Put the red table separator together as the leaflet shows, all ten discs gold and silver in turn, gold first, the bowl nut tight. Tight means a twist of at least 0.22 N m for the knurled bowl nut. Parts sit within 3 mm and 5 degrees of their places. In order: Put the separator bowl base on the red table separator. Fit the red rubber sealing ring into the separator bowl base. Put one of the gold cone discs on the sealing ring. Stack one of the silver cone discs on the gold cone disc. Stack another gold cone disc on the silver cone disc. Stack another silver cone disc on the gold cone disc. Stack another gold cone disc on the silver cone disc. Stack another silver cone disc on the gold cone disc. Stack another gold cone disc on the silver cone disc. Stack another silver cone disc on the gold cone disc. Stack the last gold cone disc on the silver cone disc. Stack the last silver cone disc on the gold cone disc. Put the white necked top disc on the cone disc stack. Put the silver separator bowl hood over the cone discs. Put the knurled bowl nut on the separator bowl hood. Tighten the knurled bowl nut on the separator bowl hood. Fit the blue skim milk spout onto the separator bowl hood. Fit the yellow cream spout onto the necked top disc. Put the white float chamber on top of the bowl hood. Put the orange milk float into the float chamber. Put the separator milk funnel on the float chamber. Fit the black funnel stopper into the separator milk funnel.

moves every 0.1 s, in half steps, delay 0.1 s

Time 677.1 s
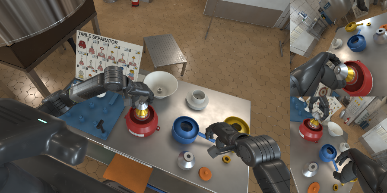C553 R565655312500600501488499599026t515526624i524567625m507567625r490541566l479540559e582611212 L498661361499600501407499463056t515490625i524419626m506419625r490459563l478461557e408650355

L498538501
L497538499
L497530499
L497518499
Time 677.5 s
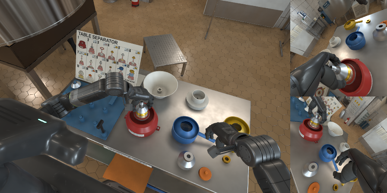C553 R565655312500600501488499599026t515526624i524567625m507567625r490541566l479540559e582611212 L498668361499600501407499463056t514490625i524419626m506419625r490459563l478461557e405654353

L497508499
hold
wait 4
L496498500
hold
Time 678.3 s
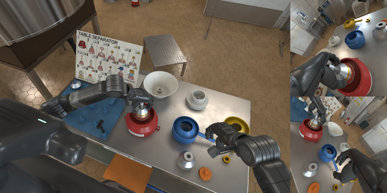C553 R565655312500600501488499599026t515526624i524567625m507567625r490541566l479540559e582611212 L498671361499600501407499463056t514490625i524419626m506419625r490459563l478461557e405656352

hold
hold
hold
Lt501499500m500501500
Lt500499500i500501500
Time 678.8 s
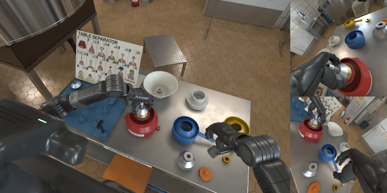C553 R565655312500600501488499599026t515526624i524567625m507567625r490541566l479540559e582611212 L498671361499600501407499463056t514490625i524419626m506419625r490459563l478461557e404656352

Lt500501500i500499500m500499500
Lt500502500i500498500m500498500
Lt500502500i500497500m500498500
Lt500503500i500496500m500497500
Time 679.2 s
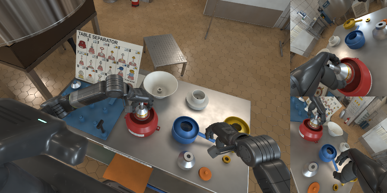C553 R565655312500600501488499599026t515526624i524567625m507567625r490541566l479540559e582611212 L498671361499600501407499463058t515491625i524418626m506418625r490459563l478461557e404656352

Lt500504500i500495500m500494500r500500502l500500501
Ll500500502
Lr500500502
Lr500500502
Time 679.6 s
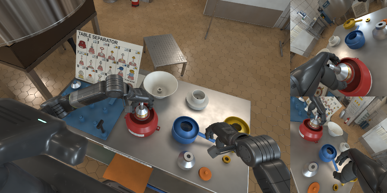C553 R565655312500600501488499599026t515526624i524567625m507567625r490541566l479540559e582611212 L498671361499600501407499463067t514495625i524412626m506412625r490460564l478461558e404656352

L497490499l501500501
L497470499
L497444499
L497424499
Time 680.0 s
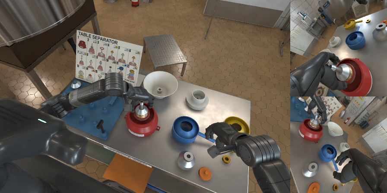C553 R565655312500600501488499599026t515526624i524567625m507567625r490541566l479540559e582611212 L497667361499600501407499463069t514495625i524412626m506411625r490460566l479461559e405654353

L492414501
L467422505
L439438509
L412474513
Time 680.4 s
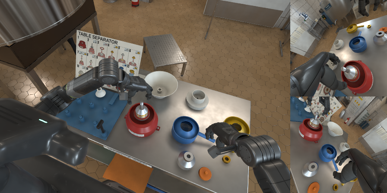C553 R565655312500600501488499599026t515526624i524567625m507567625r490541566l479540559e582611212 L493651362499600501407499463069t514495625i524412626m506411625r490460566l479461559e407647357

L398504515
L394524517
L396530516
L398534515
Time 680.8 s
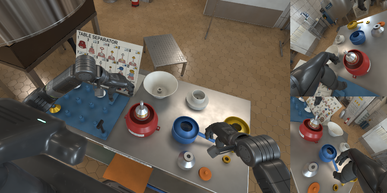C553 R565655313500600501488499599026t515526624i524567625m507567625r490541566l479540559e582611212 L472652366499600501407500463069t514495625i524412626m506411625r490460566l479461559e389648356

L398534515
L396534516
L396534516
L396534516
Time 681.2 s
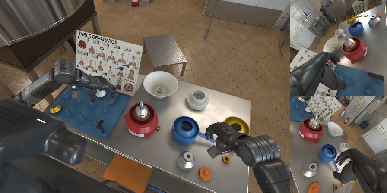C553 R565655312500600501488499599026t515526624i524567625m507567625r490541566l479540559e582611212 L451659369499600501407500463069t514495625i524412626m506411625r490460566l479461559e365649346

L396536516
L399536517497498499500
L400534516
L400534516
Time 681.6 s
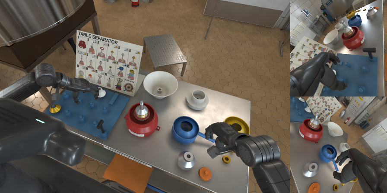C553 R565655312500600501488499599026t515526624i524567625m507567625r490541566l479540559e582611212 L432666372500600500407500462069t514495625i524412626m506411625r490460566l479461559e343642332

L406532514e434370448
L416530512500502500500e455328467
L421528514e483334481
L414528517e500378485
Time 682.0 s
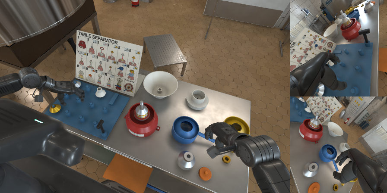C553 R565654312500600501488499599026t515526624i524567625m507567625r490541566l479540559e582611212 L412673375500600500407500463069t514495625i524412626m506411625r490460566l479461559e329615320

L404530519500498500500
L398532520
L399536517
L410534514
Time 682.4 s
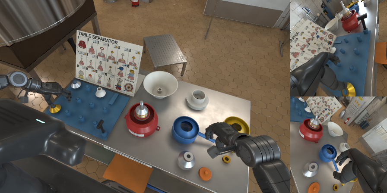C553 R565655312500600501488499599026t515526624i524567625m507567625r490541566l479540559e582611212 L390681379500600500407500462069t514495625i524412626m506411625r490460566l479461559e328597316

L430530510
L458522505
L484510503
hold
